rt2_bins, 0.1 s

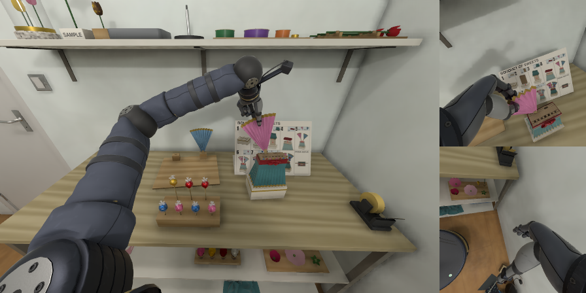R 330 -380 166, -41 11 -91, 88 -24 -42, 96, tips 15 -12 123, 21 106 124, 4 106 125, -13 107 122, -28 104 102. L 631 221 361, 24 -26 -94, -80 -60 -4, 2, tips 15 -38 124, 24 -55 125, 6 -54 125, -10 -43 56, -22 -42 51. Base. Head 34 32. Camera 124 50 568, 71 48 -52, 56 -83 0

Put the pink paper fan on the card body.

0 128 128 128 128 128 128 0 128 128 128 128 128 128 128 128 128 128 128 128 128 128 128 128 128 128 128 128 128 251 128 130 128 128 126 128 128 126 128 128 128 128 128 128 128 128 128 128 128 128
